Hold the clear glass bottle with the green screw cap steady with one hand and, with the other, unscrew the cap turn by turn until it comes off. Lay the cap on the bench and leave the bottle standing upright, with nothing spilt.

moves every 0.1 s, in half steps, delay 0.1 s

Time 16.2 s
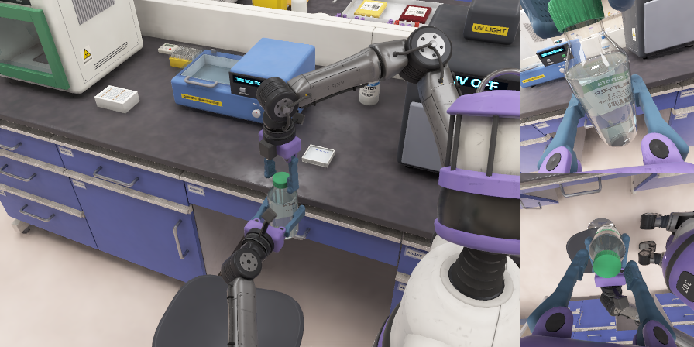C540 R503690463500600500568500426058e579628487 L505712467546505589589500454070e486729340

hold
R502500500500500500469
hold
R500498500
hold
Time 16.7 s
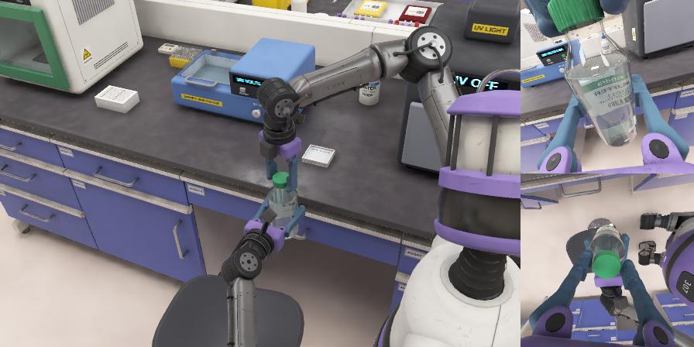C540 R503690463500600500568500426041e579628487 L505712467546505589589500454070e486729340

hold
hold
R500500498498484500500
R500500498498456500500e498514511
R502498498500424500500
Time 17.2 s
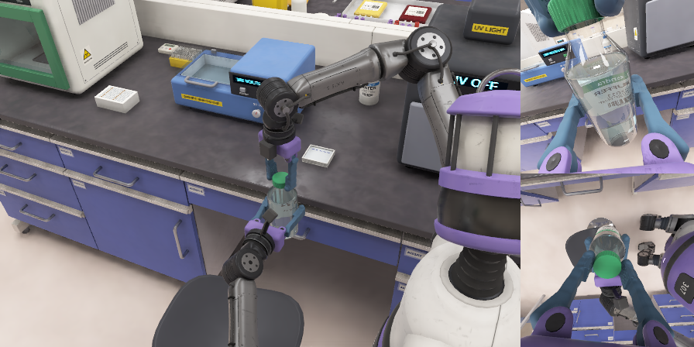C540 R503690463500600500573500431040e579629487 L505712467543505590590500457070e486729340

R502498498500400500500e495524517
R502498498500390500500
R500498500498390500500e495526517
R500498500498392500500
R500498500500394500500e495524513
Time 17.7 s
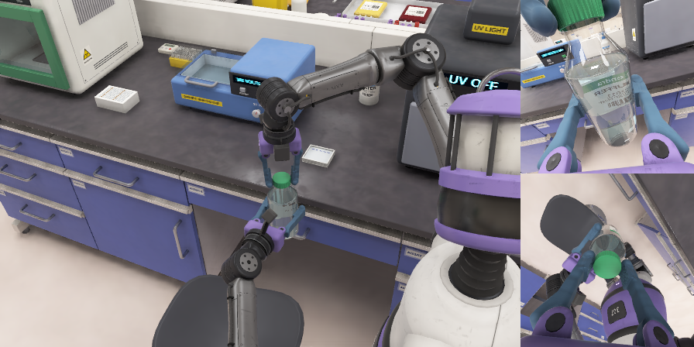C540 R503690463500600500598500519040e578635492 L505712467546505589589500454070e486729340

R500498498500394500500
R500498500498394500500e496522511
R500498500498394500500
R500498498500394500500
R500498498500394500500
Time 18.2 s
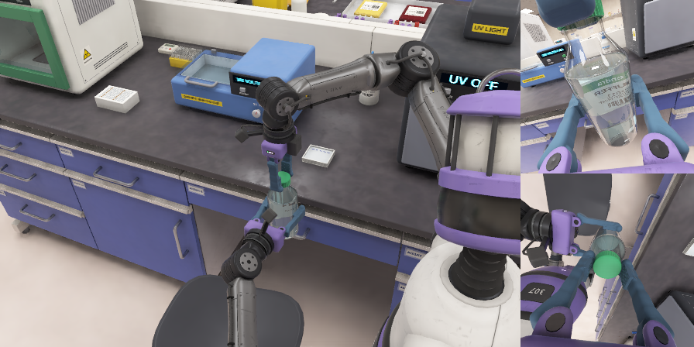C540 R503690463500600500534500594040e576640494 L505712467546505589589500454070e486729340

R500498498498394500500
R502498500498394500500e504496499
R500498498498394500500
R500496498500394500500e502498500
R500498498498394500500e504494499
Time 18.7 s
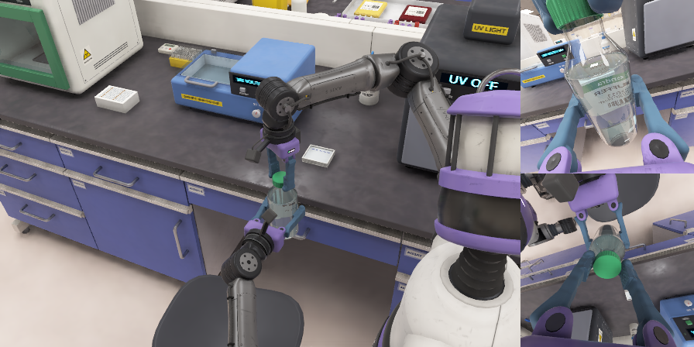C540 R503689463500600500438500578040e576641495 L505712467546505589589500454070e486729340

R502498498498394500500
R502498498498394500500e502500500
R500498498498394500500
R500496498498394500500e500500500
R500498498500394500500
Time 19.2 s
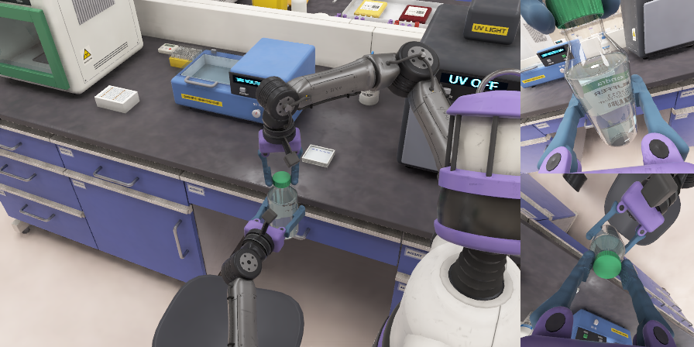C540 R503689463500600500401500488040e576641495 L505712467546505589589500454070e486729340

R500498498500394500500
R500498500498394500500e502498500
R500498500498394500500
R502498498500402500500
R502500498500418500500
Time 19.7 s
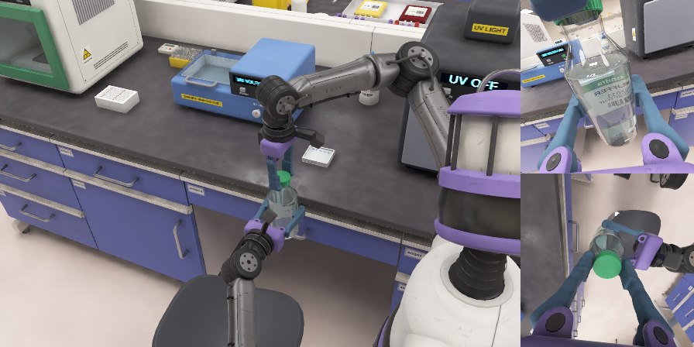C540 R503689463500600500458500409040e576641495 L505712467546505589589500454070e486729340

R500496500500444500500
R500492500500474500500
R500490500
hold
hold
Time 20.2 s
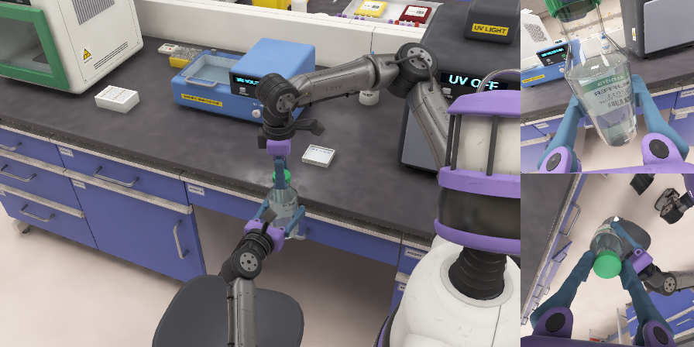C540 R503687463500600500491500400040e576642495 L505712467546505589589500454070e486729340

hold
R502488500
R501474504500502500500
R497470525500510500500
R494474552500518500500
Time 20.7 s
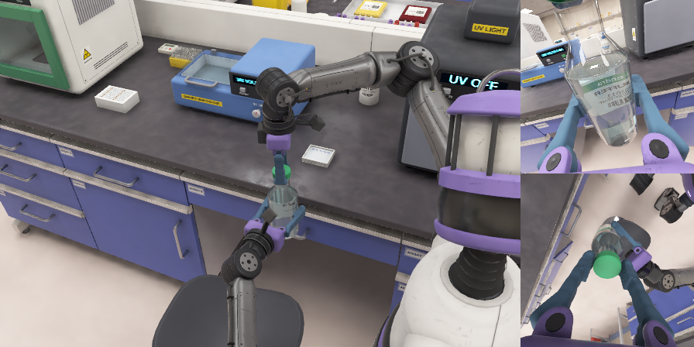C540 R503684464500600500490500401040e576640495 L505712467546505589589500454070e486729340

R495490578500526500500e519494502
R494508595500532500500
R491522600502532500500
R491534598502530500500
R492542593502528502500
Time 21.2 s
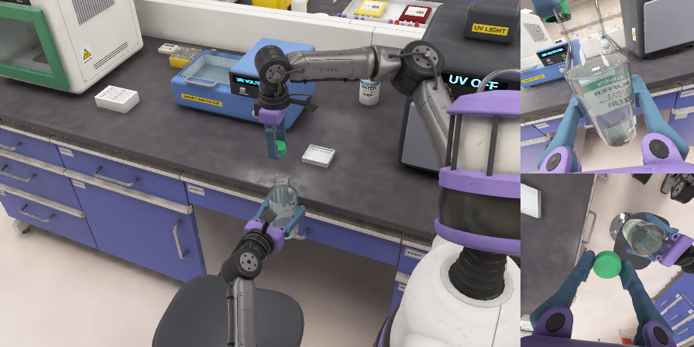C540 R501685488501600499463500407040e579641496 L505712467546505589589500454070e486729340

R493550589502526502500
R493556587502526502500
R494558585502524500500
R494558581500522500500
R493560575500522502500
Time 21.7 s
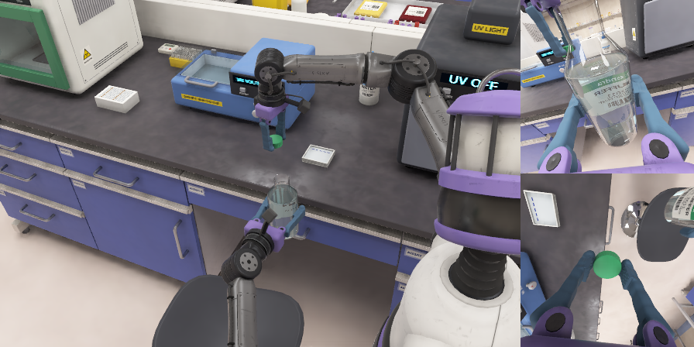C540 R499700513501600499442500419040e578648499 L505712467546505589589500454070e486729340

R495566564502518502500
R495570554502516502500
R496574540502512500500e482524502
R497578527502508500500e481514498
R498576513e488516500
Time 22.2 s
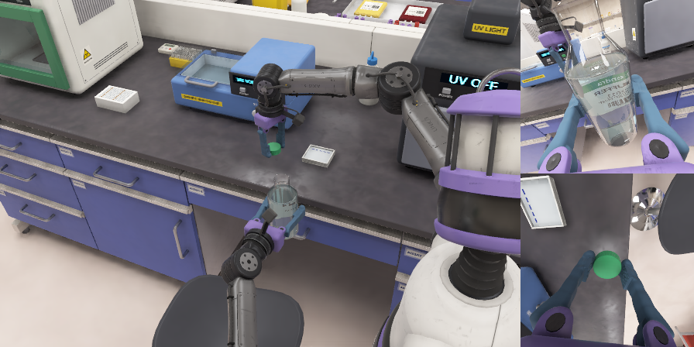C540 R498719528501600500430500429040e573655500 L505712467546505589589500454070e486729340

R501572504e490514500
R500566502e485504495
R500558500e480496490
R500542498e482496491
R500524498e489498494
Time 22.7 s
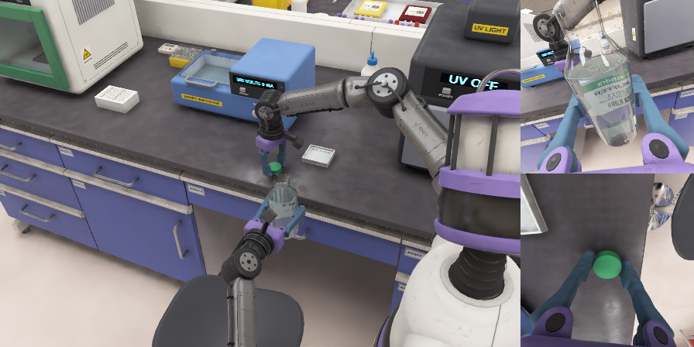C540 R498738529501600500429501429040e568658499 L505712467546505589589500454070e486729340

R500510500e493500497
Re498500498
hold
R500504500500500500500
R500504500500500500518
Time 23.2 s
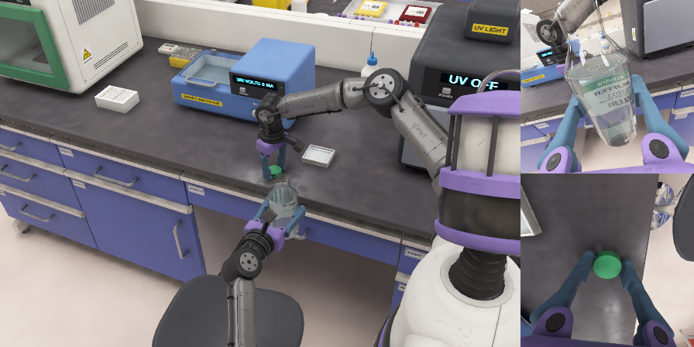C540 R498740529500600500429500429040e566657498 L505712467546505589589500454070e486729340

hold
hold
R497504496
R497500496
R497490496
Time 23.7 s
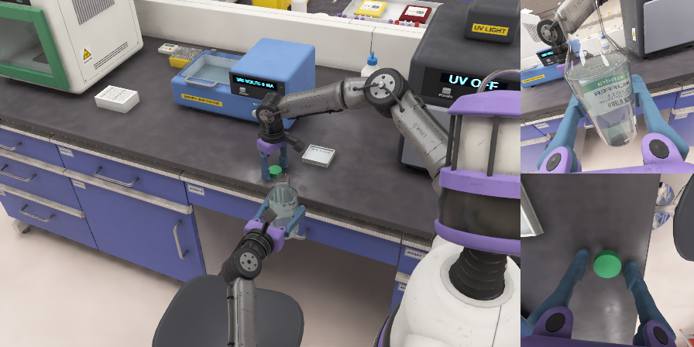C540 R498740529500600500429500429058e567657498 L505712467546505589589500454070e486729340

R499472496
R502446491502500502500
R505426483505498505500
R511420461509496513500
R516424440512492518500
